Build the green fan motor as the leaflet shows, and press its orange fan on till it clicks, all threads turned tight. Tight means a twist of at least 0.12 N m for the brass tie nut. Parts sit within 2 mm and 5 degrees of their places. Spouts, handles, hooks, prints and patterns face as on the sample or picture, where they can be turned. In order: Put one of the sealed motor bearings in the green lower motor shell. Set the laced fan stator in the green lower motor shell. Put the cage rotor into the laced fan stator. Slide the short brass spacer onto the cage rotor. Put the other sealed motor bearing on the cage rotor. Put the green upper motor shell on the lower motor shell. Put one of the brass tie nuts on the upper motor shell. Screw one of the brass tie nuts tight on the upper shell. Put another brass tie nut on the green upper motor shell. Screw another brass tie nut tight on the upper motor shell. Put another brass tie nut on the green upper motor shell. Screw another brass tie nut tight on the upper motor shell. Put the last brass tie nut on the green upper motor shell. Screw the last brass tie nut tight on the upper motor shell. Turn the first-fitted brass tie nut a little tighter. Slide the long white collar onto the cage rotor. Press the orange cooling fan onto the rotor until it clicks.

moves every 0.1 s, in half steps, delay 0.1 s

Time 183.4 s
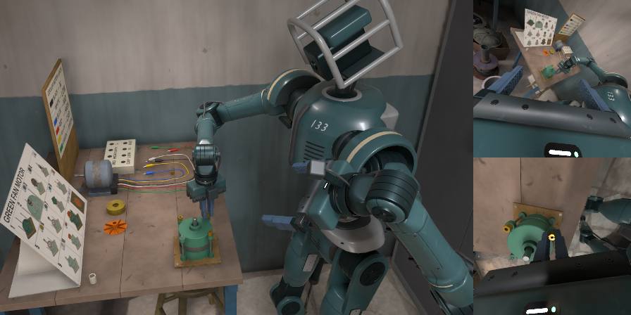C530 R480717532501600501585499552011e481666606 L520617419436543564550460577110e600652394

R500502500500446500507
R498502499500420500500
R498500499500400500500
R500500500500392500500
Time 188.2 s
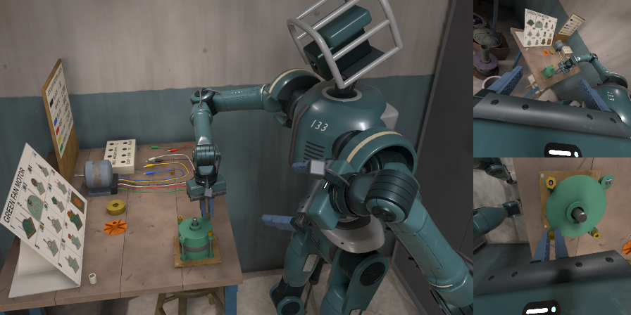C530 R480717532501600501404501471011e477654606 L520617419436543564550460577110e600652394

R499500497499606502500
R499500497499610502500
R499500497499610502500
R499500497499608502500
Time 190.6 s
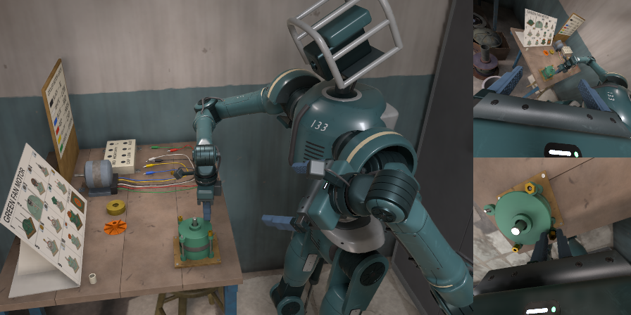C530 R480718532501600500491500600018e479662607 L520617419436543564550460577110e600652394

R500500500500390500500
R500500500500390500500
R500500500500390500500
R500500500500392500500
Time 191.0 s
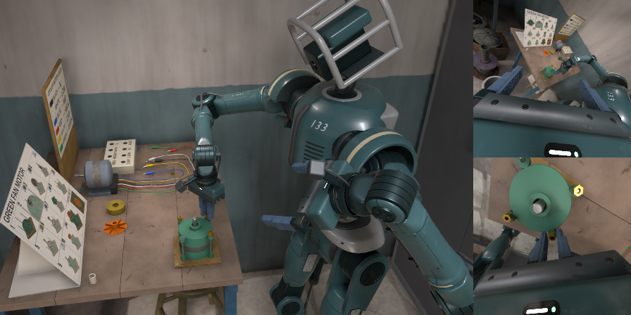C530 R480718532501600501420501560018e478658606 L520617419436543564550460577110e600652394

R498498499500392500500
R500500500500390500500e494480498
R500500500500390500500
R499500502500390500500
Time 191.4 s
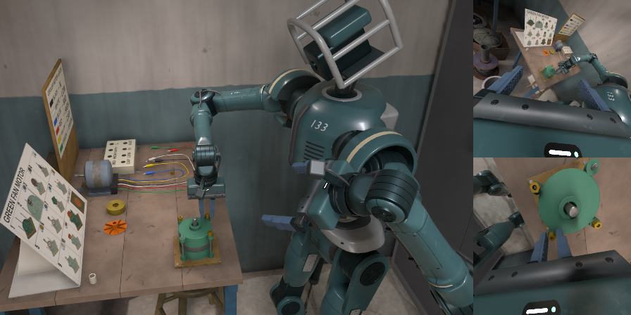C530 R480718532501600501402501481018e477655606 L520617419436543564550460577110e600652394

R500500500500390500500
R500500500500392500500
R500500500500392500500
R500500500500390500500
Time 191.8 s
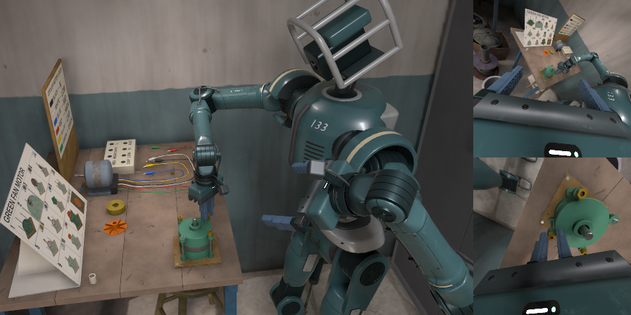C530 R480718532501600500448501415018e476652606 L520617419436543564550460577110e600652394

R500500500500390500500e494480494
R500500500500392500500
R500500500500390500500
R500500500502390501500
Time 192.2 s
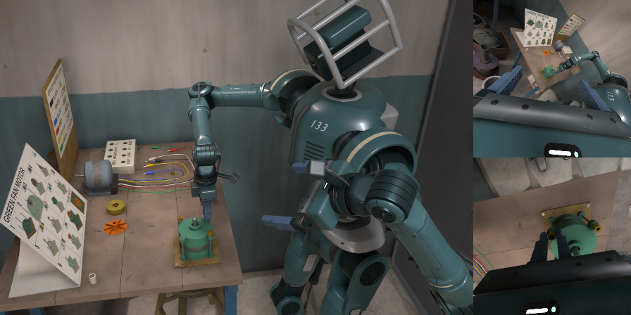C530 R480718532501600500529500404018e475648605 L520617419436543564550460577110e600652394

R500500500502392501500
R500500500501398498500
R500498500500436500500
hold
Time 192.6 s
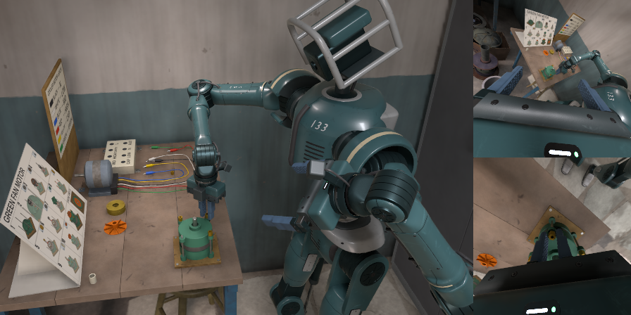C530 R480717532501600500587499451018e474646605 L520617419436543564550460577110e600652394

hold
hold
R500502500500524500489
R500502500500552500500
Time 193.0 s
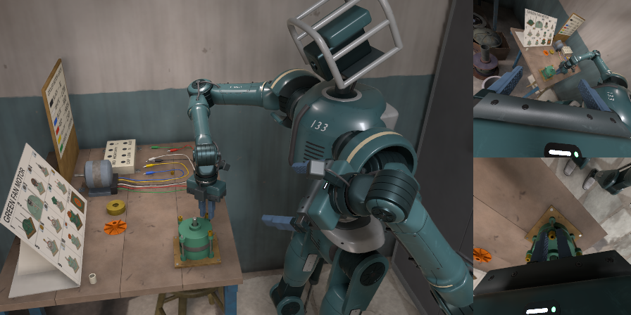C530 R480717532500600500588500452018e474646605 L520617419436543564550460577110e600652394

R500500500500580500500
R500500500500600500500e502508501
R500500500498606499500
R500500500498608499500
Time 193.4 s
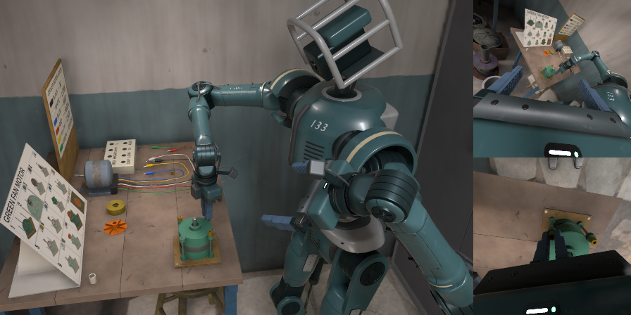C530 R480718532501600500541500409011e475648605 L519617419436543564550460577110e600652394

R501500498500610500504
R501500498500610500500
R501500498498608499500e503510502
R501500498498610499500
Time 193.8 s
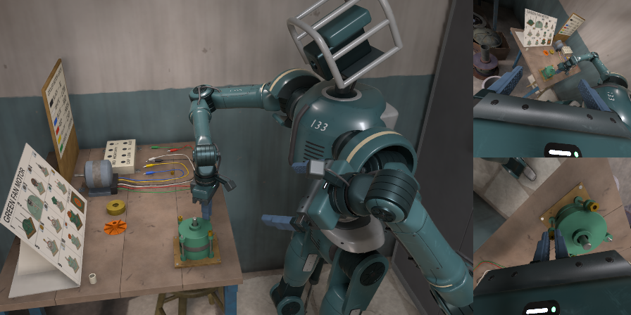C530 R480718532501600501460501408011e476651606 L519617419436543564550460577110e599652394

R501500498500610500500
R501500498500608500500
R499500497499608502500
R499500497499610502500e503512502
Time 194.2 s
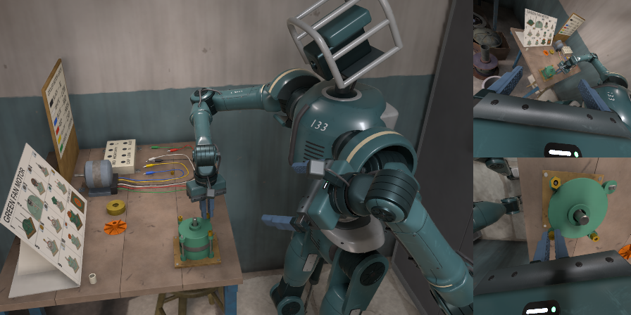C530 R480718532501600501405501468011e476654606 L519617419436543564550460577110e600652394

R499500497497610501500
R499500497497610501500
R499500497499610502500
R499500497500608500500e503512499
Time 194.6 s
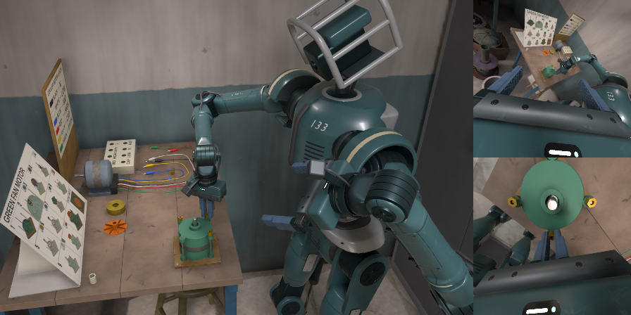C530 R480718532501600501413501549011e478657607 L520617419436543564550460577110e600652394

R499500497500608500500
R498500499499610502500
R498500499499610502500
R498500499500608500500
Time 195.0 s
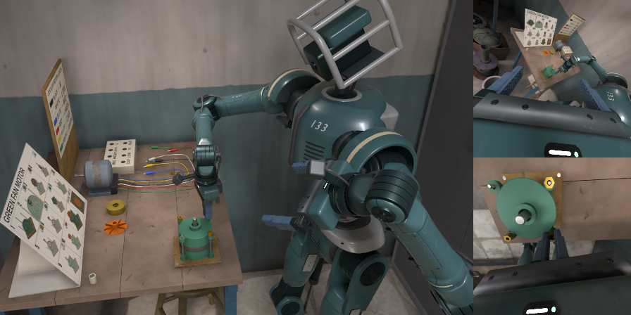C530 R480718532501600501478500597011e479660607 L520617419436543564550460577110e600652394

R498500499500608500500
R498500499500610500500e504510500
R498500499500610500500
R498500499499602502500
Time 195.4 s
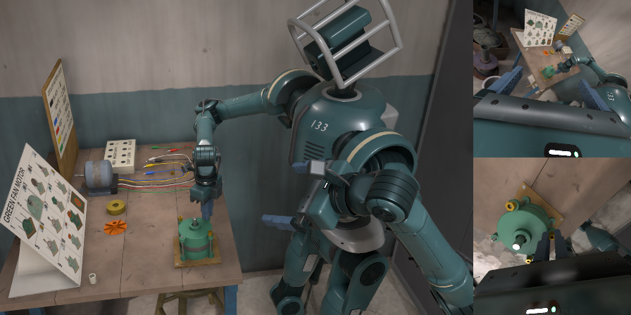C530 R480718532501600501557499582011e480664607 L520617419436543564550460577110e600652394

R498500499499562502500
R500500500500522500500
hold
hold
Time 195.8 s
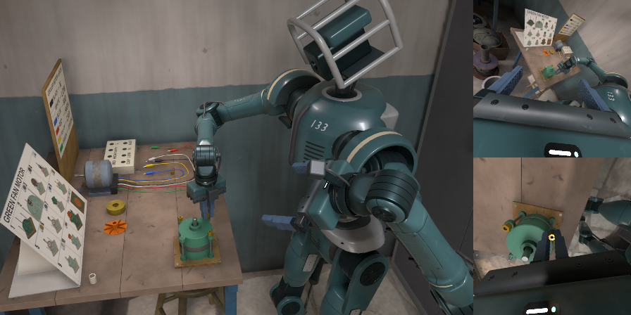C530 R480718532501600500584499554011e481666606 L520617419436543564550460577110e600652394

R500500500500474500510
R500500500500446500507
R500500500500422500500
R500500500500402500500
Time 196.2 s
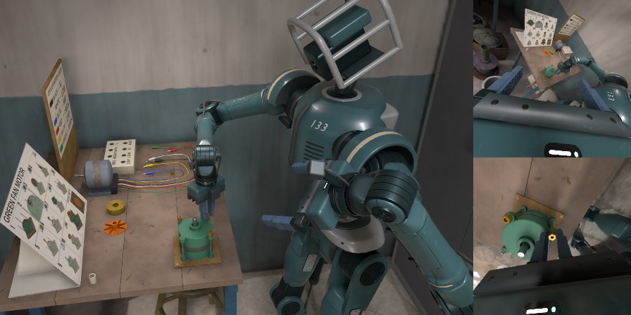C530 R480718532501600500566499575018e481666607 L520617419436543564550460577110e600652394

R500500500500392500500
R500500500500390500500
R500500500500390500500
R500500500500390500500e491478499
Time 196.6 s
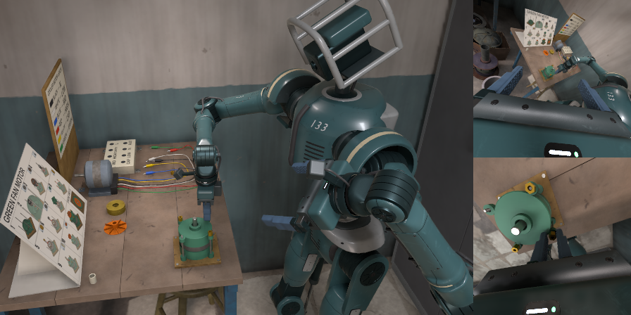C530 R480718532501600500490500600018e479662607 L520617419436543564550460577110e600652394

R500500500500390500500
R500498500500392500500
R500500500500392500500
R500500500500390500500
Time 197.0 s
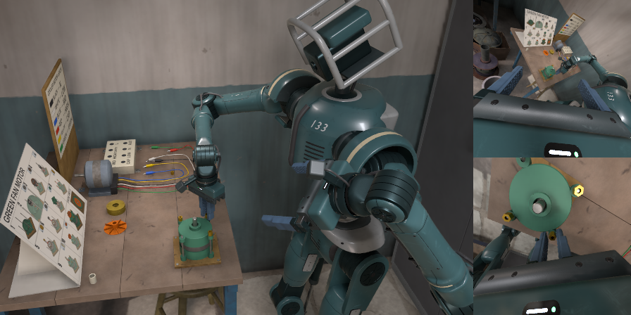C530 R480718532501600500420501560018e478658606 L520617419436543564550460577110e600652394

R500500500500390500500
R500500500500390500500
R500500500500390500500e494480498
R500500500500392500500
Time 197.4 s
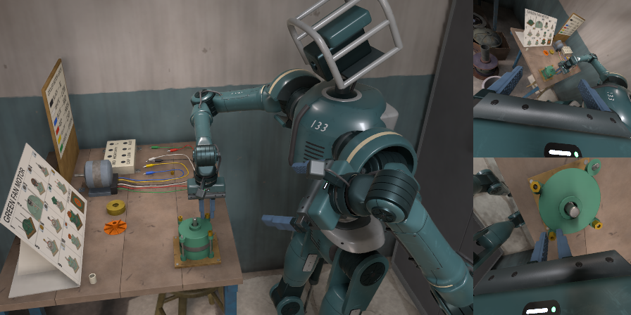C530 R480718532501600500402501480018e477655606 L520617419436543564550460577110e600652394

R500500500500392500500
R500500500500390500500
R500500500500390500500
R500500500500392500500
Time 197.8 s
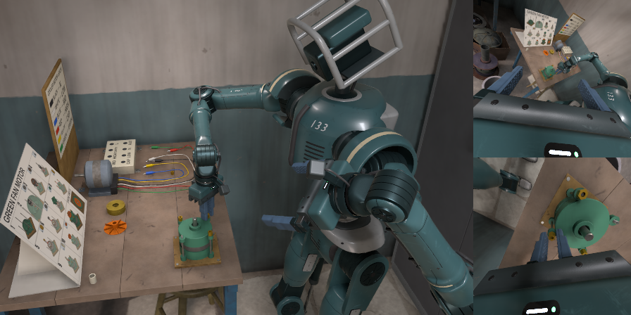C530 R480718532501600500449501414018e476652606 L520617419436543564550460577110e600652394

R500500500500392500500
R500500500502390501500e494482494
R500500500502390501500
R500500500500390500500
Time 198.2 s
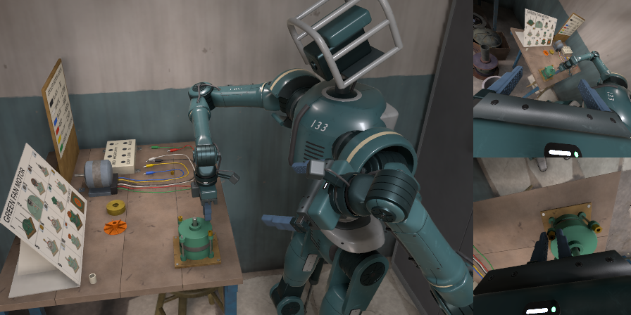C530 R480718532500600500530500404018e475649605 L520617419436543564550460577110e600652394

R500500500500392500500
R500500500500398500500
R500498500500436500500
hold
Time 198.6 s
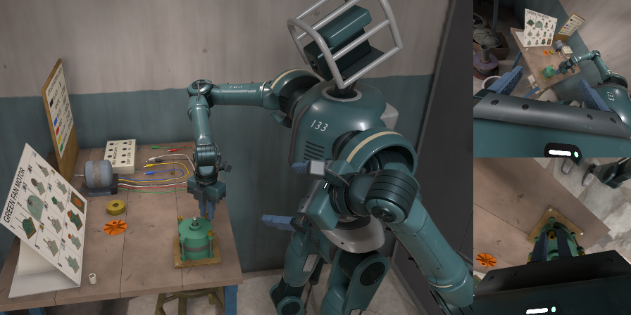C530 R480718532501600500588499452018e474646605 L520617419436543564550460577110e600652394

R500500500
hold
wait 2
R500500500500524500489
R500500500500552500500
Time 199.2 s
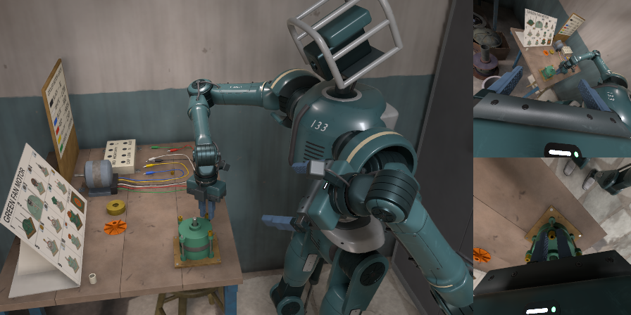C530 R480718532501600500589499455018e474646605 L520617419436543564550460577110e600652394

R500502500500578500500e500502500
R500500500500598500500
R500502500500608500500
R500502500498604499500
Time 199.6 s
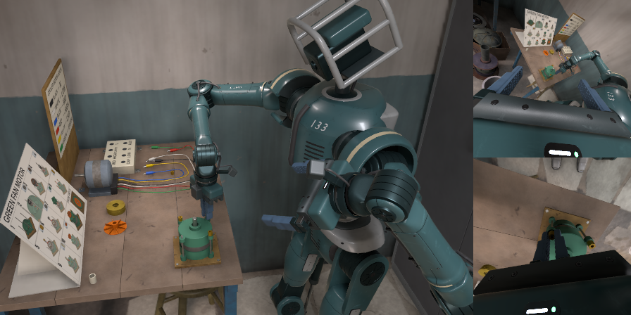C530 R480718532500600500551500414011e474647605 L520617419436543564550460577110e600652394

R501500498498578499504
R501500498500552500500
R501500498500540500500
R501500498498536499500
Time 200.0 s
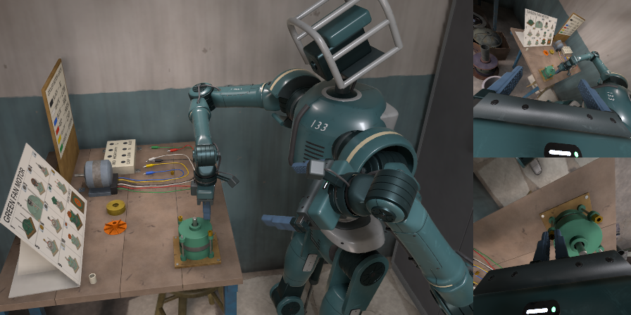C530 R480718532500600501493501400011e475649605 L519617419436543564550460577110e600652394

R501500498498534499500
R501500498500540500500
R501500498500566500500
R501500498498594499500
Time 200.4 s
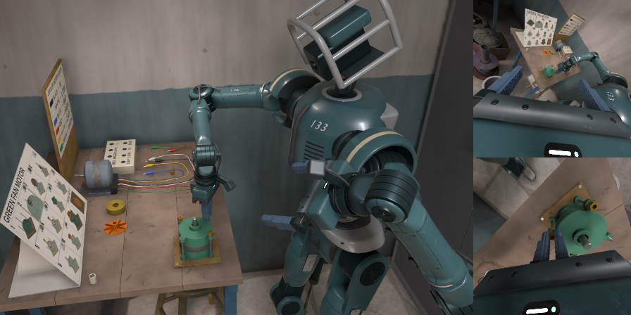C530 R480718532501600501464501407011e475651606 L519617419436543564550460577110e600652394

R501500498497606501500e503508502
R501500498499610502500
R499500497498610499500
R499500497498610499500
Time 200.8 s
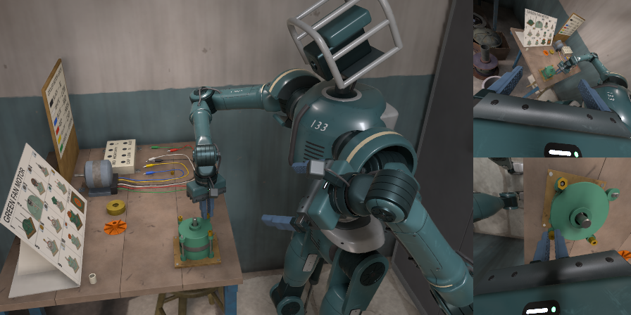C530 R480718533501600501409501458011e476653606 L519617419436543564550460577110e600652394

R499500497499610502500
R499500497499608502500
R499500497499608502500
R499500497499610502500e504512500
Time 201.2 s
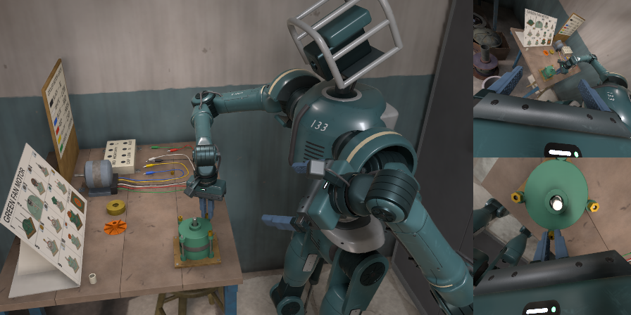C530 R480718533501600501408501539011e477657606 L520617419436543564550460577110e600652394

R499500497499610502500
R499500497499608502500
R498500499499608502500
R498500499500610500500
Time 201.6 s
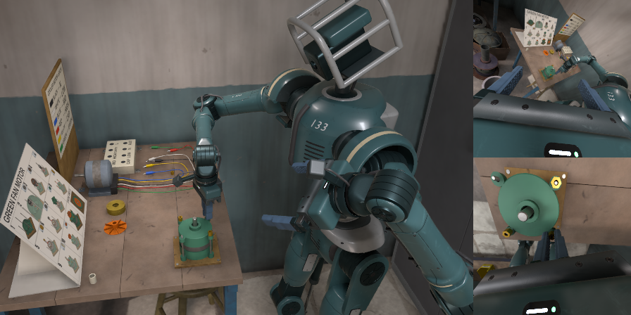C530 R480718532501600501467500594011e479660607 L520617419436543564550460577110e599652394

R498500499500610500500e504512498
R498500499500610500500
R498500499500610500500
R498500499500602500500
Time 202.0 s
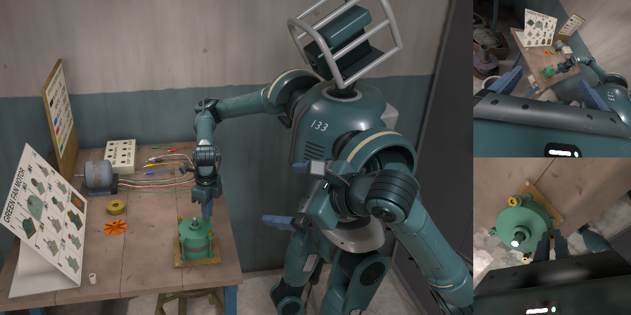C530 R480718532501600500548499588011e480664607 L520617419436543564550460577110e600652394

R498500499500562500500
R498500499500522500500
hold
hold
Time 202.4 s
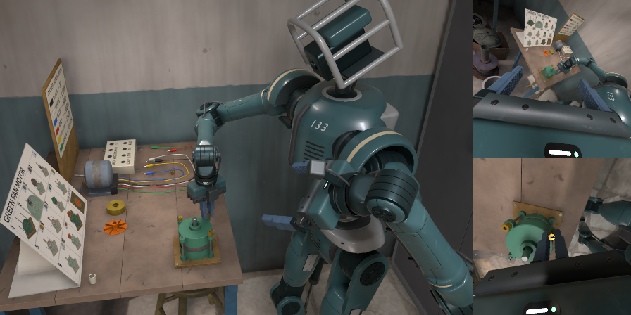C530 R480718532501600500584499555011e481667606 L520617419436543564550460577110e600652394

R500500500500474500510
R500500500500446500507
R500500500500420500500
R500502500500400500500
